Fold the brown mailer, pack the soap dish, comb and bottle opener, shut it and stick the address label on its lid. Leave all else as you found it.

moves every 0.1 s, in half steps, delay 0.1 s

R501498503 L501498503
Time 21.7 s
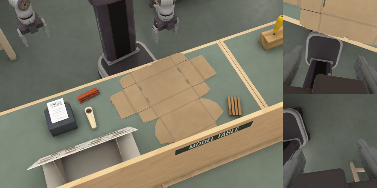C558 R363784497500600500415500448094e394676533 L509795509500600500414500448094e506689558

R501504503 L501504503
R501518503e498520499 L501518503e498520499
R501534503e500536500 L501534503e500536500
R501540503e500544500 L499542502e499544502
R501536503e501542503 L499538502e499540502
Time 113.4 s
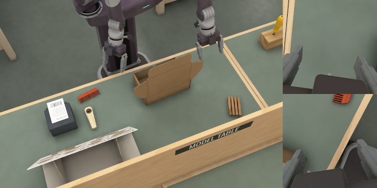C558 R447823485485592464418509556094e449702513 L567819497520594471406510468094e539701537

R477520523505522504500 L526506509507504503500
R477522523503522503500 L528508510507506503500
R477522523503522503500 L530508511507506503500
R480520522503522503500 L527510512509506504500
R480518520505520504500 L529510513507506503500
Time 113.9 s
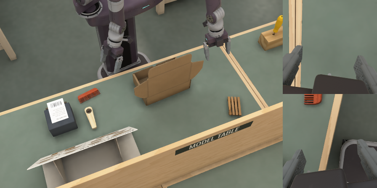C558 R440829491474592471432503573094e454707510 L575821499517596479404511473094e544705538

R485512513503512503500 L543516512502508505500
L558520512492512508500
L568526514487516510500
L581530514477520507500
L588532512468524503500
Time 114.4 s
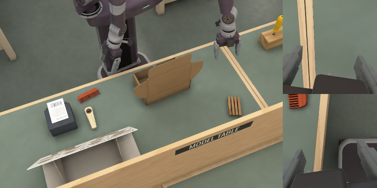C558 R438832494469592476439500579094e456710509 L588827502508597476402504482094e555712541

L562520508474516500500
L526506505
L502496501
hold
hold
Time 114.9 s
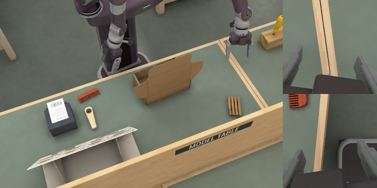C558 R438832494469592476439500579094e456710509 L601831504502592461400500493094e565722548

hold
hold
R497498503
hold
hold
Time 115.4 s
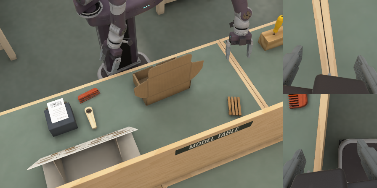C558 R438832494469592476439500579094e456710509 L601831504503592461400500493094e565722548

hold
B503498498
B513493491
B527486482
R497504492 B539480474
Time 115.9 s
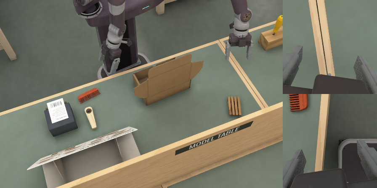C558 R437831492469592476440501580094e455710506 L599831498502592460400500495094e565722545

L498504490 B545477470
B544477471
B537481476
B524487484
hold
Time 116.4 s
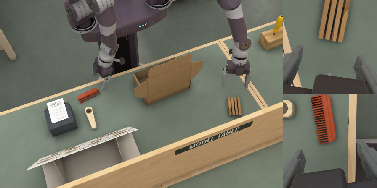C558 R428832467467592480448500585094e448710483 L591832459498592461400500504094e561722510

hold
hold
hold
hold
hold
